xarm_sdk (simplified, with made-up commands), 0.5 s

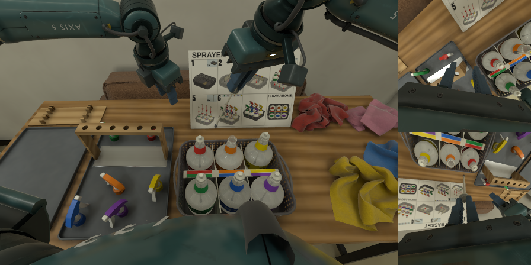R 451 32 1153, 25 31 -92, -66 75 7, 9. L 484 208 1067, 26 -2 -96, -52 -85 -13, 36. Base. Head 15 48. Camera 106 20 1376, 65 17 -74, 26 -97 0
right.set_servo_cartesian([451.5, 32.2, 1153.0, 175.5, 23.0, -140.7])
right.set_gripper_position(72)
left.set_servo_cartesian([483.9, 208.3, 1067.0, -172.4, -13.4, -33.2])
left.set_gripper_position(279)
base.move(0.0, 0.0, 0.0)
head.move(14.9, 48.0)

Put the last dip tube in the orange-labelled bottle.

right.set_servo_cartesian([464.3, 18.9, 1146.4, 180.7, 10.4, -139.8])
right.set_gripper_position(51)
left.set_servo_cartesian([497.4, 247.3, 1025.6, -174.8, -8.5, 10.3])
base.move(0.0, -0.2, 0.0)
